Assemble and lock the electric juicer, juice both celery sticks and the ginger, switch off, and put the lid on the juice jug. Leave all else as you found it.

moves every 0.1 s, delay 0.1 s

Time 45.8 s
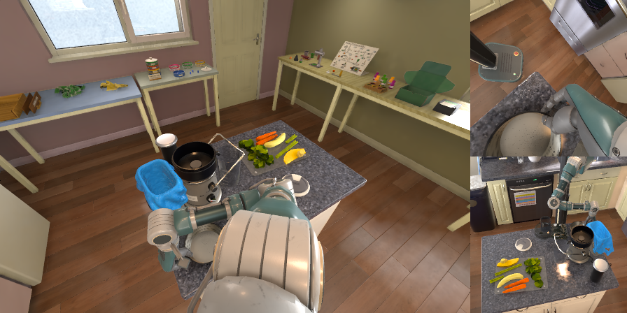C542 R459672311543582538438557446000t515539624i524552626m506553624r490540562l479539556e529612328 E426542

Rr500500497l500500498
R500499498r500500497l500500498
R500493496e501501499
R500484493r500501498l500501498
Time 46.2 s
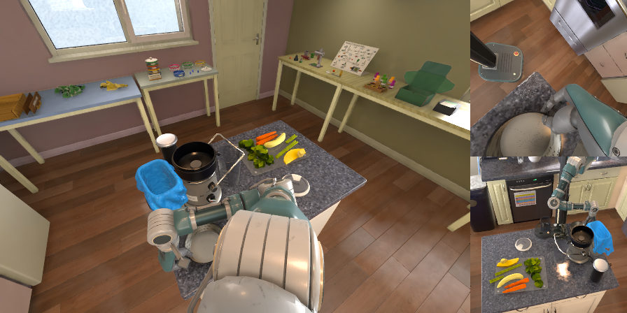C542 R459671311543582538438557446000t515539624i524552626m506553624r490540559l479540554e529612328 E426542

R500474488
R499465486
R499460488r500501499l500501499
R500458492
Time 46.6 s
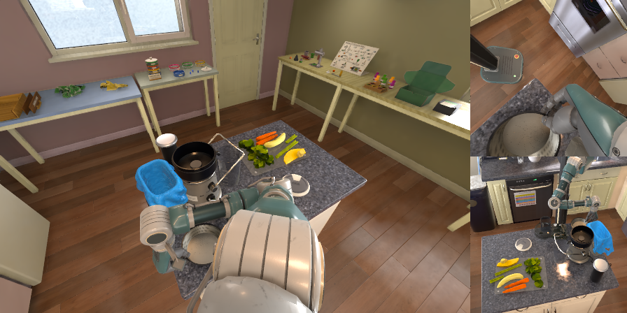C542 R459660306543582537438557446000t515539624i524552625m506553624r490541557l478541552e528612329 E426542

R501456497500499500500e490478520
R501455501r499501499e488461531
R501455503500499499500e488452534
R501456503500499499500e490453528
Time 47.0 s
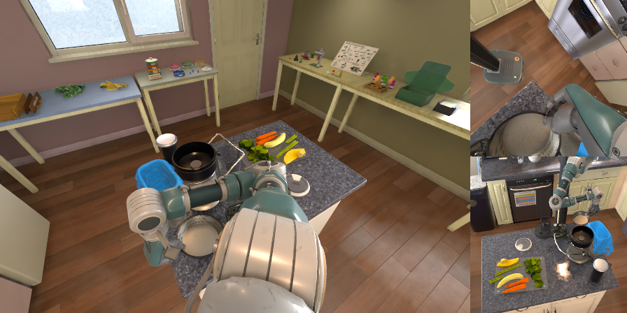C542 R459641306542583538438556445000t515539624i524551625m506553624r490542556l478542551e523603337 E426542

R501455503500498500500e494457522
R501455504499498500500e496460517
R501457508499497500500e502459515
R501458514499496501500
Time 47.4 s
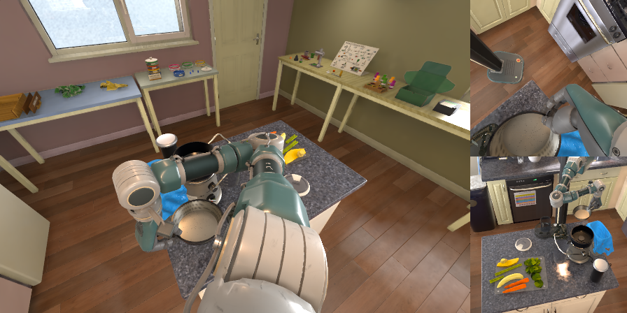C542 R459622308540583538440555442000t515539624i524551625m506553624r490542556l478542551e519585346 E426542

R501460519498494501500
R501462523498492501500e516463504
R501464525498491501500e515473501
R500466526499490501500
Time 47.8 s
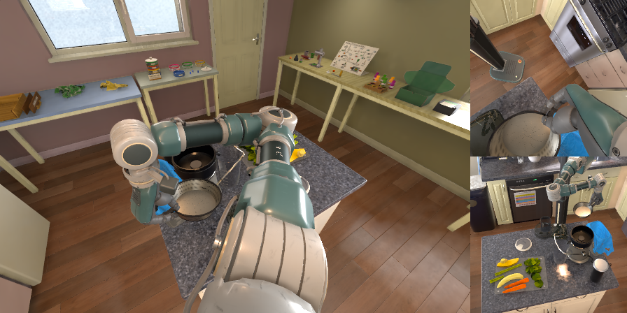C542 R459606317534585539445552435000t515539624i524551625m506553624r490542556l478542551e524569350 E426542

R500469529500489501500
R500473533501488501500e502507498
R501479537502487500500e504501499
R501484539503487500500e502500499
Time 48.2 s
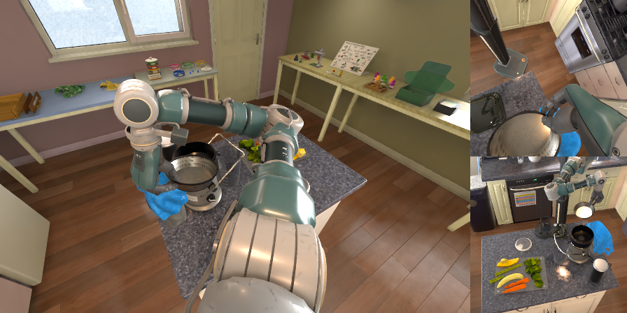C542 R458593333524586544457551425000t515539624i524551625m506553624r490542556l478542551e527567349 E426542

R501493539505486499500e502501499
R500503539506486498500e503501499
R500510539507486497500e504503499
R500513538508486497500e503505499
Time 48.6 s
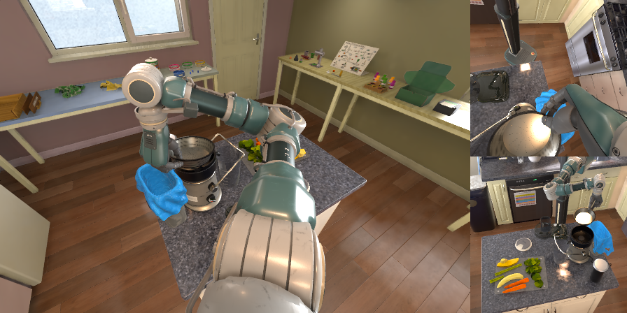C542 R458593349517583553471555422000t515539624i524551625m506553624r490542556l478542551e527568349 E426542

R501516535508487497500e502504499
R501517529508489497500e502506498
R501511516506493498500
hold
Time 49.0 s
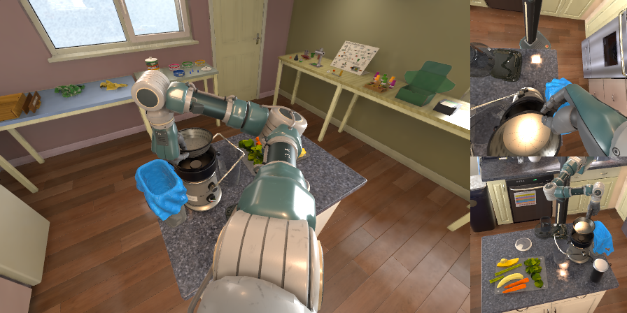C542 R458600363510577563487564424000t515539624i524551625m506553624r490542556l478542551e529569348 E426542

hold
R500498498
hold
hold
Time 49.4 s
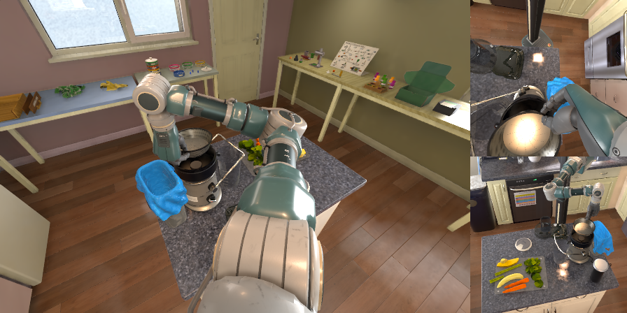C542 R458600364510576564488565425000t515539624i524551625m506553624r490542556l478542551e529570348 E426542

R501503498498499501500
R501508497495498503500e504513497
R502513498494498504500e507513496
R502515498495499503500
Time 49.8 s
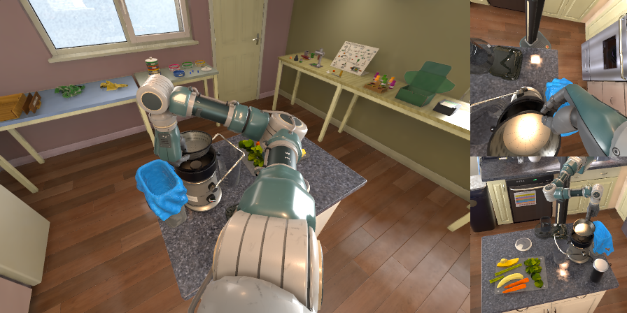C542 R457602364506580560488561421000t515539624i524551625m506553624r490542556l478542551e529572348 E426542

R501515498e506507497
R500515498e506501498
R500515498500499500500e506501498
R501515498e504503498
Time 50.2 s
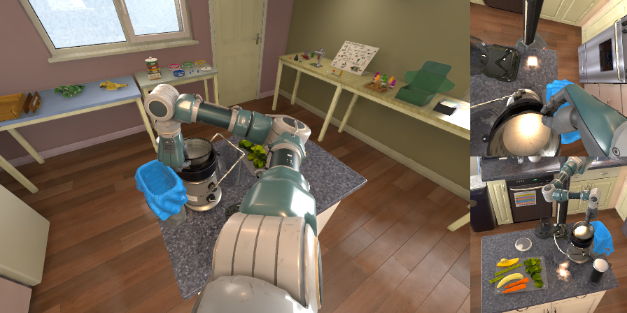C542 R457609364505582558487558419000t515539624i524551625m506553624r490542556l478542551e532574346 E426542

R501513498e503505498
R501510498
R500506498
hold
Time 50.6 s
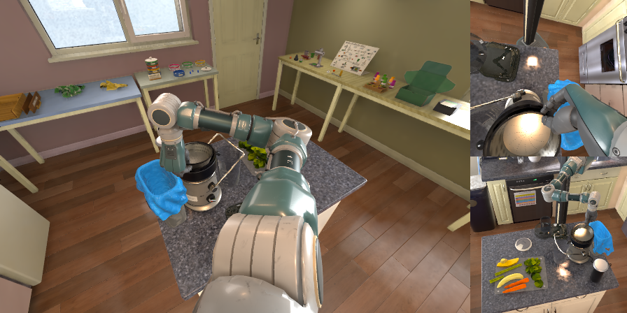C542 R457615364504582557488557419000t515539624i524551625m506553624r490542556l478542551e533575346 E426542

hold
Rt502511496i498495498m500495498r500501500
Rt501504499i499498499m500498499
Rt500499500i500501500m500501500r500499500
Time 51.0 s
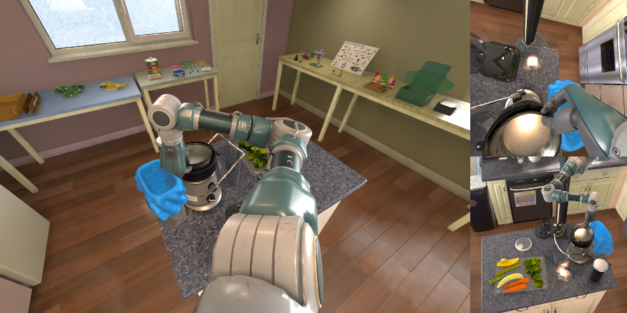C542 R457615364504582557488557419000t514538625i523551625m506553624r490543556l478542551e533575346 E426542

Rt500499500m500502500r500499500
Rt500499499i500502500m500503500
Rt500499499i500503500m500503500
Rt501496500i501509500m500506501r500500501l500499501
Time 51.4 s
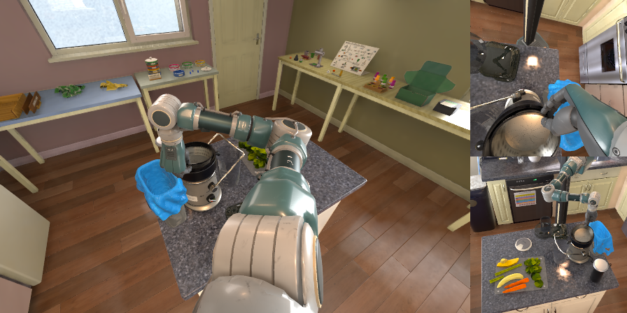C542 R457615364504582557488557419003t514535624i523552625m506555624r490542556l478542551e533575346 E426542

Rt501493500i501514500m500511501r500498503l500498504
Rt501496500i501515500m501512501r500499506l500499503
Ri500514501m501511502l501499505
Ri500512502m501508502r500500503l501499504
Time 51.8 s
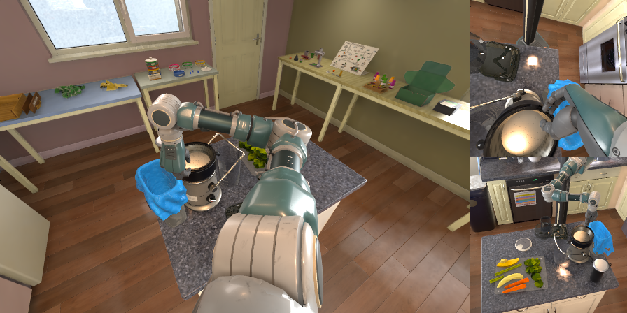C542 R457615364504582557488557419020t515530624i524564624m506566624r490540561l478540555e533575346 E426542

R501500499i500499501m500498501r500500502l501499504
Ri500495501m500494500r500500502
Ri500494500r500500502
Rr500500502
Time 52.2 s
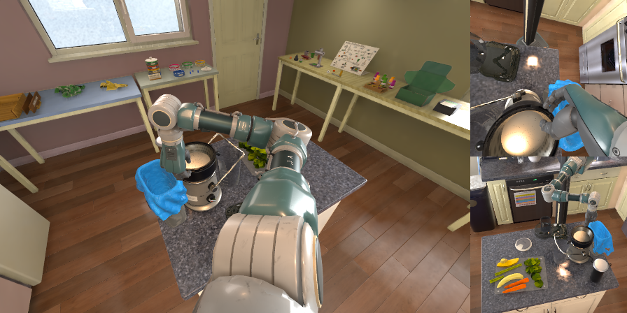C542 R458615364504582557488557419021t515530624i524566626m507567626r490540564l479539559e533575346 E426542

Rm500496499
hold
Rm500499500
R501499499m500501500
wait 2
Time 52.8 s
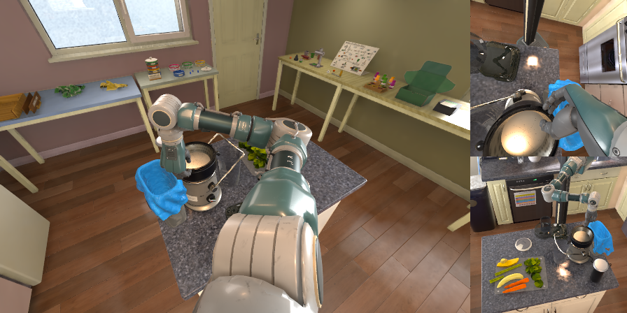C542 R458615364504582557488557419019t515530624i524564625m507564625r490540566l479539559e533576346 E426542

hold
R501494499497502500500
R501488499494503500500
R500480500491504500500
R500475500489505500500
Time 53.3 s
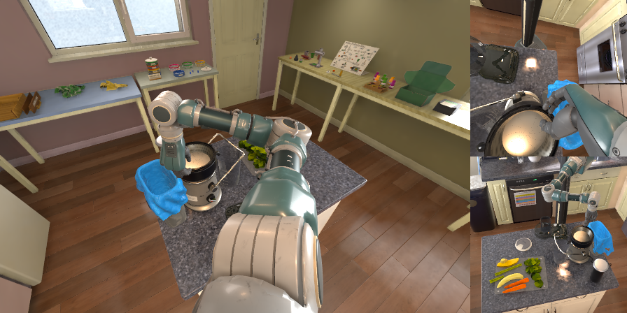C542 R458612364506585552485552416019t515530624i524564625m507564625r490540566l479539559e532573347 E426542

R500477500490505500500
R501483499493504500500
R501491499496502499500
hold
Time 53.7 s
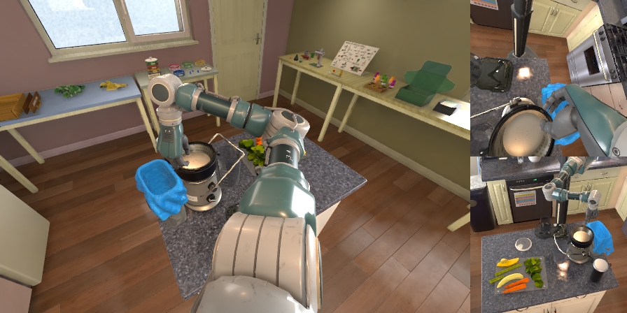C542 R458604364508591541480542411019t515530624i524564625m507564625r490540566l479539559e530570348 E426542

R501499498500500500500
hold
hold
hold
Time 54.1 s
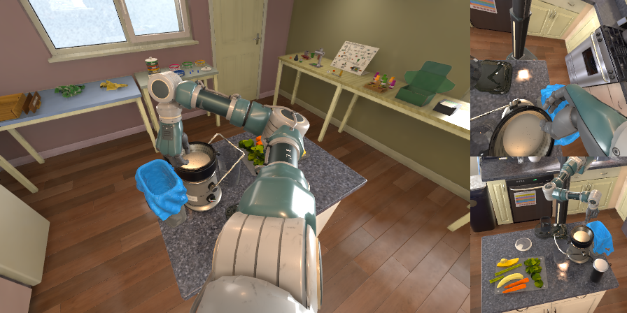C542 R458604364509591540480541411019t515530624i524564625m507564625r490540566l479539559e530569348 E426542

B500500497
B499500489
B498499476
B496498463
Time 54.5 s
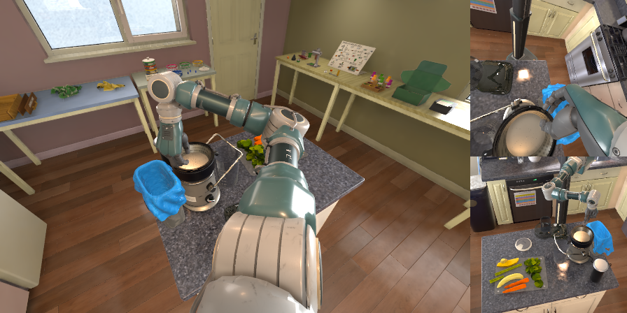C542 R458604364509591540480541411019t515530624i524564625m507564625r490540566l479539559e529569348 E426542

B494498452
R502500499 B493497442
B493497434
B492497428
